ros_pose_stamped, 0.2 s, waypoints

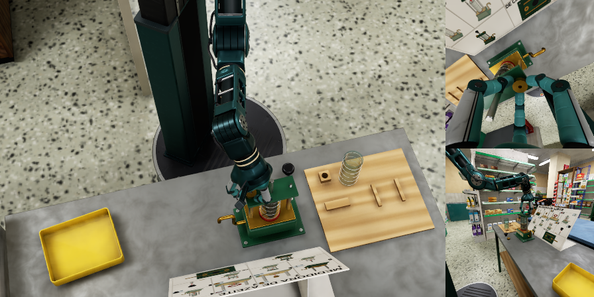R 332 -440 226, 0 0 -100, -92 38 0, 25, tips 0 -21 151, 19 11 151, -17 10 151. Base. Camera 599 -1050 1668, -23 42 -88, 90 42 -4
pose: {position: {x: 0.3317, y: -0.4396, z: 0.2262}, orientation: {x: 0.555, y: -0.832, z: -0.003, w: 0.000}}
gripper: {position: 0.0253}
thumb: {thumb_x: 0.0000, thumb_y: -0.0209, thumb_z: 0.1509}
index: {index_x: 0.0190, index_y: 0.0109, index_z: 0.1513}
middle: {middle_x: -0.0173, middle_y: 0.0100, middle_z: 0.1511}
base: {forward: 0.0000, left: 0.0000, turn_left: 0.000}

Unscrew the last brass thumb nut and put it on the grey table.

pose: {position: {x: 0.3315, y: -0.4397, z: 0.2259}, orientation: {x: 0.349, y: -0.937, z: -0.003, w: -0.001}}
gripper: {position: 0.0265}
thumb: {thumb_x: 0.0000, thumb_y: -0.0239, thumb_z: 0.1519}
index: {index_x: 0.0210, index_y: 0.0120, index_z: 0.1523}
middle: {middle_x: -0.0173, middle_y: 0.0100, middle_z: 0.1521}
